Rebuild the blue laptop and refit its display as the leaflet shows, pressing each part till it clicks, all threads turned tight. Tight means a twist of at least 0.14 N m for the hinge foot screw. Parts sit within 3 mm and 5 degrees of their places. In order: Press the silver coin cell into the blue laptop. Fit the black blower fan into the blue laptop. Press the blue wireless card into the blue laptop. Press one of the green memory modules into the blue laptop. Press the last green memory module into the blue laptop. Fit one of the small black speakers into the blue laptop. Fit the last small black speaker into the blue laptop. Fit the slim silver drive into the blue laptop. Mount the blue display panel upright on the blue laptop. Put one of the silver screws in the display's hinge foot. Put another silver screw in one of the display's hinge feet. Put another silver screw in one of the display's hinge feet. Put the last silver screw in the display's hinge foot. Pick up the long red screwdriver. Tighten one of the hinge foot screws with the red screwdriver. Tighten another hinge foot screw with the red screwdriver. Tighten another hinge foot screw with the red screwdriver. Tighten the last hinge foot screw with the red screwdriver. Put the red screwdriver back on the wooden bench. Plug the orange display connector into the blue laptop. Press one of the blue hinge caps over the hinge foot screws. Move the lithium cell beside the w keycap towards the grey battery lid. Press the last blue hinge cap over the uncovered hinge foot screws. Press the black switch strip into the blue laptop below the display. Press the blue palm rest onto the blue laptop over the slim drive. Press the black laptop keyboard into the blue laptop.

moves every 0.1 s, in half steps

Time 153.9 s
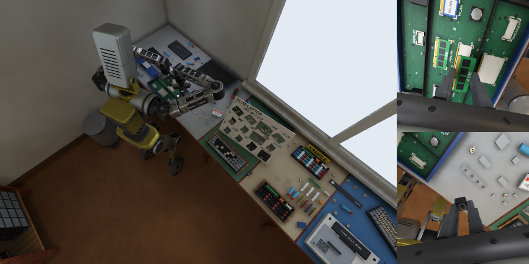C565 R461773442501599486600500506017e514707403 L429801490499600500425500434029e360726505

R498524493484566500500e501508506 L512556492
R499524494485568503500e502508497 L501532498
R497524495486568504500 L500512500
R497526495488566506500
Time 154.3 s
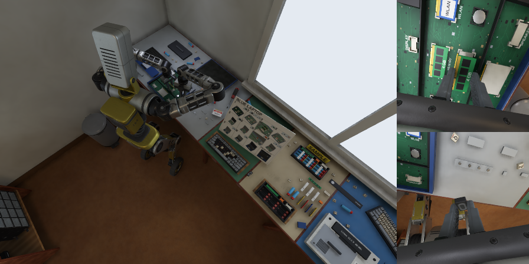C565 R460778441489597477590500457017e514709402 L430807489500600500425500434029e363730504

R497524498489566507500 L500498500
R497524498488568508500
R495524496488568511500
R496524499490566513500e512514459
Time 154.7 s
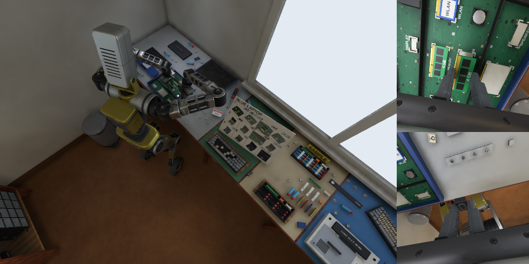C565 R459783441474594478564500423017e516714397 L430807489500600500425500434029e363730504

R497524500493566512500
R496524502496566512500
R496524502496568515500
R498524503499568514500
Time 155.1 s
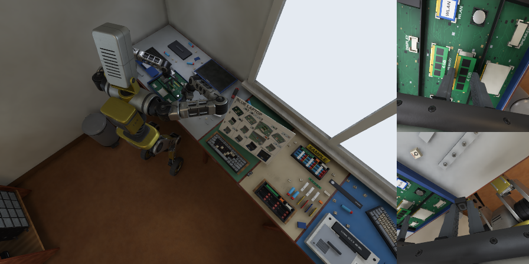C565 R458788441456590492519500402017e518718386 L430807489500600500425500434029e363730504

R499524504500566516500
R499524504502566514500
R502522507504566514500
R502522507504564514500e497504446
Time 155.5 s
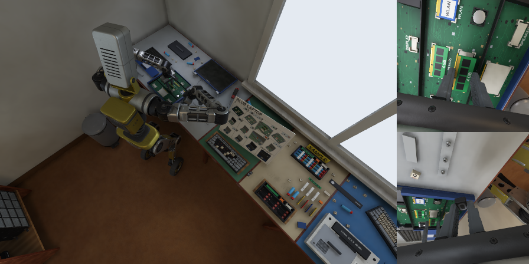C565 R459794442449584520464500407017e519722373 L430807489500600500425500434029e363730504

R502520507506560512500e494504457
R502516507505552509500
R503514502505542507500
R503512502503530505500
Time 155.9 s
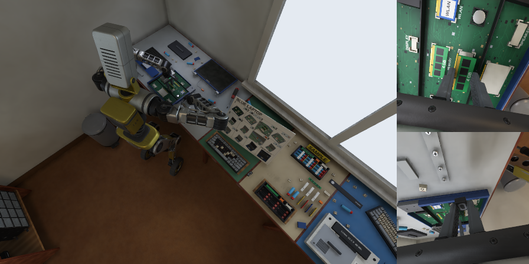C565 R459797443454579541434500425017e517724365 L430807489500600500425500434029e363730504

R503508502502522504500
R502504501503516502500
R502502501503512502500
R502502501502508501500
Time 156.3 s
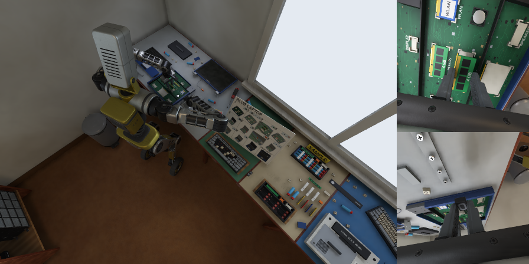C565 R459798443457577547426500433017e517725362 L430807489500600500425500434029e363730504

hold
hold
hold
L500516500
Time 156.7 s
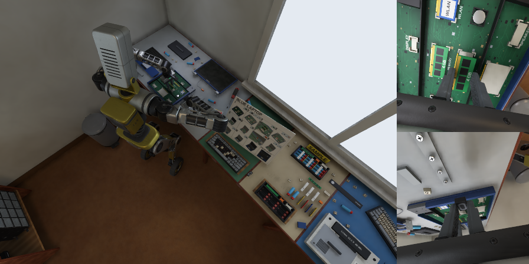C565 R460798444458577547425500434017e517725362 L430807489500600500425500434029e363730504

L500532500
L500530500498500499500
L500520500
L500514500
